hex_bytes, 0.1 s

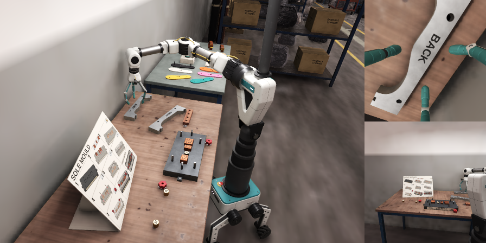R -256 841 1510, 0 100 0, -97 0 25, 90, tips 0 -52 199, 44 26 199, -45 26 199. Base. Camera 900, 4 55 84, 100 -7 0

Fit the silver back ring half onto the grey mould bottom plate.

8018018738008008007B1800800800800800800800800800800800800
